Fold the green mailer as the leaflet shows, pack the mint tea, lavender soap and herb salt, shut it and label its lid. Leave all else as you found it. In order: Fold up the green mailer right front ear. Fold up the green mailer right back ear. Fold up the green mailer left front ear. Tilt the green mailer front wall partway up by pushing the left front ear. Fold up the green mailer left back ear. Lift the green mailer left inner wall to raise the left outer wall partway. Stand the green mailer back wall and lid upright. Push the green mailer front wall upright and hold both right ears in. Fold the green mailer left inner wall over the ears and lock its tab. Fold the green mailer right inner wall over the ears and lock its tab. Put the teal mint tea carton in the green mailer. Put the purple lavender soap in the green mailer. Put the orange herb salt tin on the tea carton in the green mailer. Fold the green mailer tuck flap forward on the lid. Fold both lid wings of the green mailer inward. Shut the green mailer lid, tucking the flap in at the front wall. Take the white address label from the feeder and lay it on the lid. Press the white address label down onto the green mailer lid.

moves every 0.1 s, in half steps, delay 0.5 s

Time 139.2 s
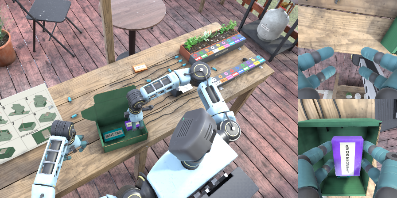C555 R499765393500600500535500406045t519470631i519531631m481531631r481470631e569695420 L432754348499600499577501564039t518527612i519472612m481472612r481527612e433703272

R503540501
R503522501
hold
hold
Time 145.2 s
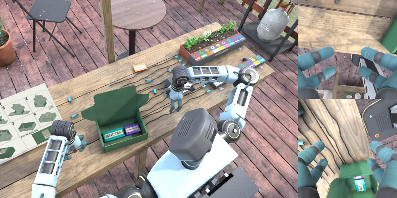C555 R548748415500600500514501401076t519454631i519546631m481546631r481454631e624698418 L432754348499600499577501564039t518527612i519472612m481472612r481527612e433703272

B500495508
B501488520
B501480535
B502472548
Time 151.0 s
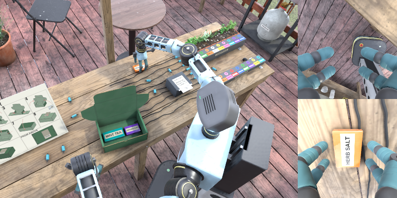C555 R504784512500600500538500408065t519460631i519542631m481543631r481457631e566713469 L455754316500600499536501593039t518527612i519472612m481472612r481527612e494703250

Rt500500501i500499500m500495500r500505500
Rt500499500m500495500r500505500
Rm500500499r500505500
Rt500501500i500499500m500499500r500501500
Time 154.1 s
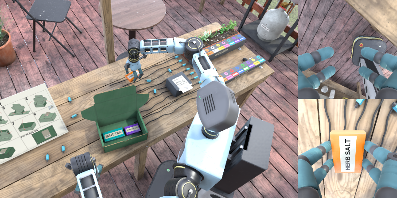C555 R493766474500600501565500424050t519468631i519534631m481534631r481468631e570702469 L455754316500600499536501593039t518527612i519472612m481472612r481527612e494703250

hold
B500502497
B498509490
B496519478
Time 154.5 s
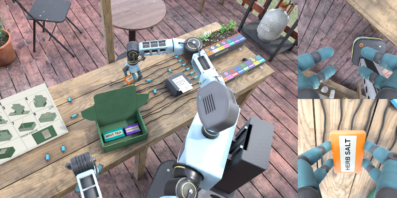C555 R493766471500600500567500425050t519468631i519534631m481534631r481468631e569702469 L455754316500600499536501593039t518527612i519472612m481472612r481527612e494703250

B495529466
B494538456
B493546447
B492553439
B492559432
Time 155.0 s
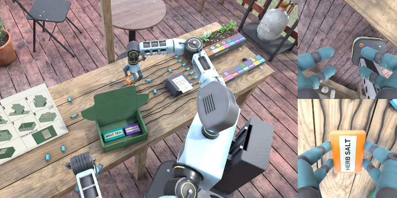C555 R493766471500600500566500425050t519468631i519534631m481534631r481468631e570702467 L455754316500600499536501593039t518527612i519472612m481472612r481527612e492703249

B491563427
B491565423
B491567422
B492567423
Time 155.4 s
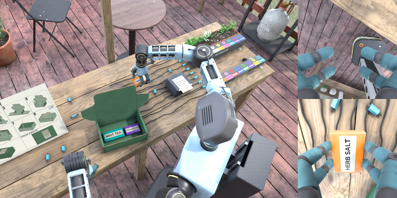C555 R506766466500600500556500417050t519468631i519534631m481534631r481468631e581702453 L448754317499600499548501588039t518527612i519472612m481472612r481527612e477703246

B492565425
B492561428
B492557433
B493551441
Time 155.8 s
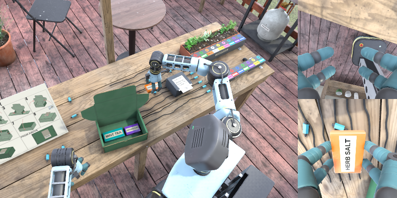C555 R526766454500600500536500407050t519468631i519534631m481534631r481468631e596702425 L436754322499600499566501575039t518527612i519472612m481472612r481527612e449703246

B493543450
B494534459
B496526469
B497516481
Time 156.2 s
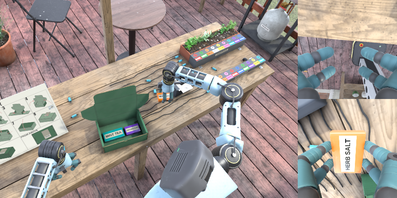C555 R542766437500600500514500401050t519468631i519534631m481534631r481468631e605702393 L425754329499600499581501558039t518527612i519472612m481472612r481527612e421703253

B499506492
hold
hold
hold
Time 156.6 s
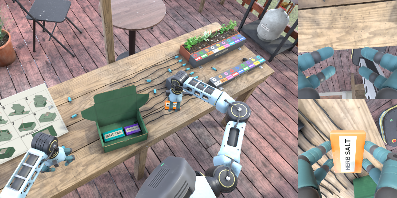C555 R551766424500600500498500400050t519468631i519534631m481534631r481468631e606702371 L418754335499600500590501544039t518527612i519472612m481472612r481527612e403703261

hold
hold
hold
hold
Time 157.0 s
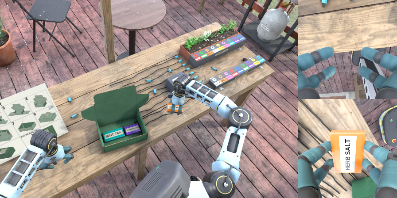C555 R553766421500600500495500400050t519468631i519534631m481534631r481468631e606702366 L418754337499600500591501541039t518527612i519472612m481472612r481527612e399703263

R477486460500496500500
R453470421500490500500
R431460394500486500500
R421462389500484500500
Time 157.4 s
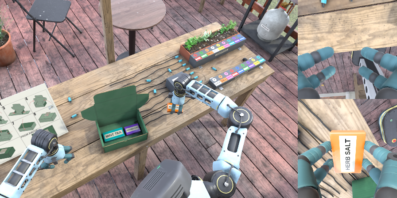C555 R553766421500600500495500400050t519468631i519534631m481534631r481468631e606702366 L418754337499600500591501541039t518527612i519472612m481472612r481527612e399703263

R411468395500484500500
R400474405498484501500
R391480417497482499500e431476522
R382484425497482499500e412476525
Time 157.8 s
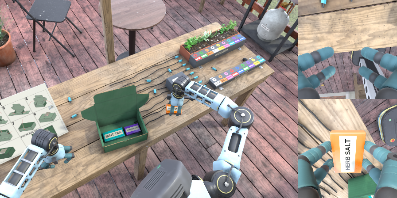C555 R550765416500600500497500400050t519468631i519534631m481534631r481468631e608701365 L418754337499600499591501541039t518527612i519472612m481472612r481527612e399703263

R377490431498480501500e399480523
R374494438498482501500
R370498447498482501500
R367502458499482503500
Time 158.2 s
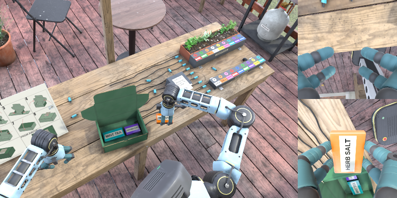C555 R535759398500600501506501400050t519468631i519534631m481534631r481468631e605698366 L418754337499600500591501541039t518527612i519472612m481472612r481527612e399703263

R365512473501482502500
R365520488501482502500
R364526505501482502500
R372528514499484503500
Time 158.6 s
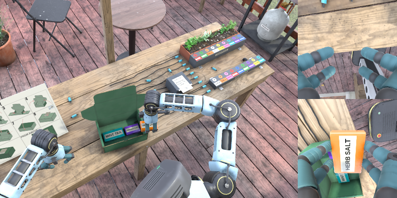C555 R514757386501600500518500402050t519468631i519534631m481534631r481468631e588694370 L418754337499600500591501541039t518527612i519472612m481472612r481527612e399703263

R413522512
R457510506502494503500
R489502502
hold
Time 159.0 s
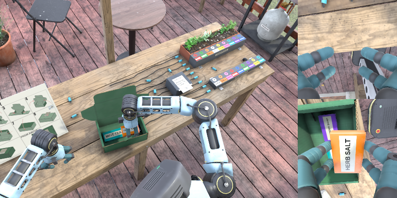C555 R491758381501600500528500404050t519468631i519534631m481534631r481468631e566695370 L418754337499600500591501541039t518527612i519472612m481472612r481527612e399703263

hold
hold
hold
hold
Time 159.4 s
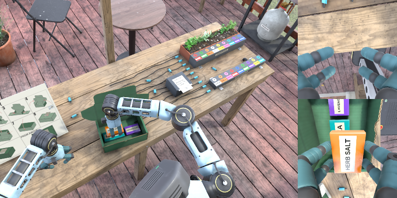C555 R473762383501600499535499406050t519468631i519534631m481534631r481468631e548701365 L417755337499600500591501541039t518527612i519472612m481472612r481527612e399703263

R504500500
hold
hold
hold
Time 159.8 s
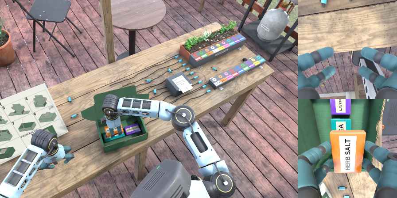C555 R473762383500600500535500406050t519468631i519534631m481534631r481468631e548701365 L418754337499600500591501541039t518527612i519472612m481472612r481527612e399703263

R500530507
R496562517
R494584520
R496584519
R497570511
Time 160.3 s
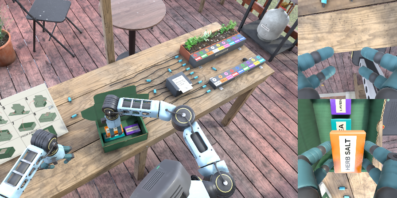C555 R473763383500600500535500406050t519468631i519534631m481534631r481468631e548701365 L418754337499600500591501541039t518527612i519472612m481472612r481527612e399703263

R502550503
R502528499
R503510498
hold
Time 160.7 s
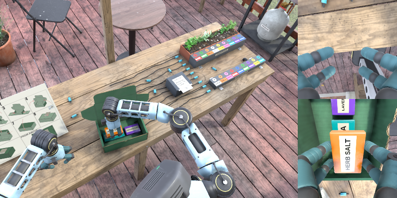C555 R472771385500600500535500406050t519468631i519534631m481534631r481468631e546706365 L418754337499600500591501541039t518527612i519472612m481472612r481527612e399703263

hold
hold
hold
hold
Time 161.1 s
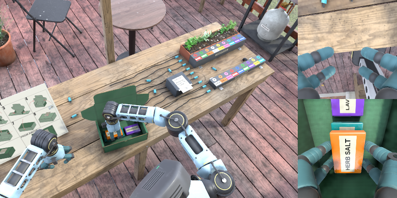C555 R472781387500600500535500406050t519468631i519534631m481534631r481468631e544711364 L418754337499600500591501541039t518527612i519472612m481472612r481527612e399703263

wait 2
R504498500t500504499i500493499m500493499r500507499
Rt500501500i500501500m500501500r500501500
R503496498t500498500i500502500m500502500r500498500
Rt500496500i500504500m500504500r500496500
Rt500489500i500510500m500510500r500489500
Rt500488500i500511500m500511500r500488500
Rt500491500i500507500m500507500r500491500
hold
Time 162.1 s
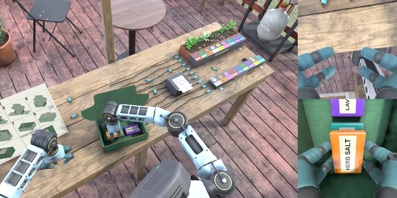C555 R472782387500600500535500406051t519467631i519535631m481535631r481467631e544711364 L418754337499600500591501541039t518527612i519472612m481472612r481527612e399703263

Rt500499500
hold
hold
hold
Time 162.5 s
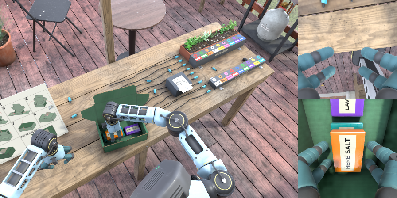C555 R472782387500600500535500406069t519458631i519543631m481543631r481459631e544711364 L418754337499600500591501541039t518527612i519472612m481472612r481527612e399703263

R503484498
R503462498
R506434494
R507414489
R510414468508500502500
R515432441521502508500
R520460415535500514500e549428507
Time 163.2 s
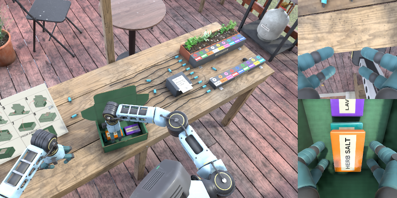C555 R472781387500600500535500406075t519454631i519545631m481545631r481455631e544711364 L418754337499600500591501541039t518527612i519472612m481472612r481527612e399703263

R522484396544500517500e539430499
R520498407538500516500e521444492
R512502440524500511500
hold
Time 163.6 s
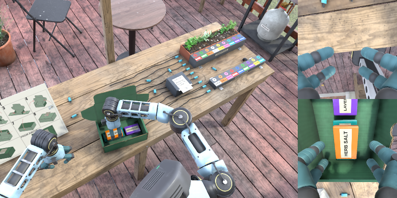C555 R472768385499600502535502406075t519454631i519545631m481545631r481455631e547704365 L418754337499600500591501541039t518527612i519472612m481472612r481527612e399703263

hold
hold
R503500498
Rt500499500i500501500m500501500r500499500
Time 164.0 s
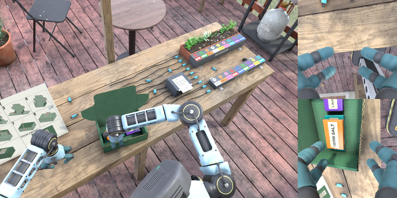C555 R475763370491596525534527410075t519454631i519545631m481545631r481455631e554692366 L418754337499600500591501541039t518527612i519472612m481472612r481527612e399703263

Rt500494501i500506501m500506501r500494501
Rt500488501i500514501m500514501r500486501
Rt500486501i500518500m500518500r500482500
Rt500486500i500515499m500515499r500485499
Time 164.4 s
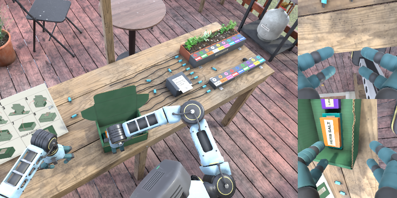C555 R475764368488595529533531411075t519454631i519545631m481545631r481455631e554690365 L418754337499600499591501541039t518527612i519472612m481472612r481527612e399703263

Rt500491499
hold
hold
hold
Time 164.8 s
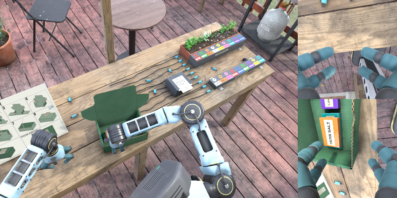C555 R475764367489595529533531411086t519448632i519551632m481551632r481449632e554690365 L418754337499600500591501541039t518527612i519472612m481472612r481527612e399703263

R503506498t500512500i500487500m500488500r500512500 L508488521497490488500
R503512498 L514478541494478475500
R503516501t500511500i500488500m500488500r500511500 L517472558492472465500
R503518501t500511500i500489500m500489500r500510500 L518472562491470463500
